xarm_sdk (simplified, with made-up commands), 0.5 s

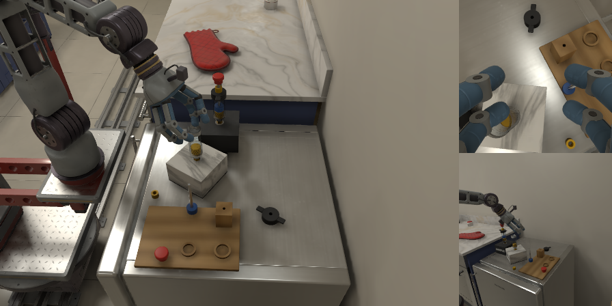R 761 -202 225, 52 -24 -82, -43 -90 -1, 51, tips 18 -34 147, 18 33 147, -18 33 147, -18 -33 146. Base. Camera 872 -805 746, -3 71 -70, 100 4 0
arm.set_servo_cartesian([760.6, -201.7, 224.8, -179.6, -35.2, -25.7])
arm.set_gripper_position(343)
arm.move_thumb(18.4, -33.7, 146.9)
arm.move_index(18.4, 33.1, 146.9)
arm.move_middle(-18.4, 33.4, 146.7)
arm.move_ring(-18.4, -33.1, 146.4)
base.move(0.0, 0.0, 0.0)

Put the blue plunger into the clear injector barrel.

arm.set_servo_cartesian([749.7, -268.1, 165.0, -180.0, -25.4, -31.9])
arm.set_gripper_position(344)
arm.move_thumb(18.4, -33.8, 146.9)
arm.move_ring(-18.4, -33.2, 146.6)
base.move(0.0, 0.2, 0.0)
